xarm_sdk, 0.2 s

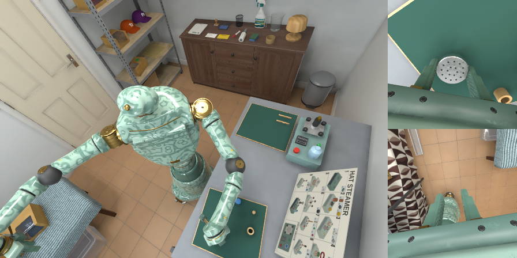R 465 -648 273, 0 0 -100, -57 -82 0, 32. L 579 146 49, 0 0 -100, -31 95 0, 52. Base. Camera 653 209 1072, -58 -5 -81, 20 96 -19
right.set_servo_cartesian([464.5, -647.7, 273.1, 179.9, 0.0, -34.8])
right.set_gripper_position(246)
left.set_servo_cartesian([579.1, 145.7, 48.9, -180.0, 0.1, -161.8])
left.set_gripper_position(403)
base.move(0.0, 0.0, 0.0)

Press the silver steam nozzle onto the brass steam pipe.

right.set_servo_cartesian([460.8, -644.8, 276.6, 179.9, -0.3, -34.8])
left.set_servo_cartesian([576.2, 148.2, 50.9, -179.7, 0.3, -161.8])
left.set_gripper_position(338)
base.move(-29.9, 23.0, -0.1)
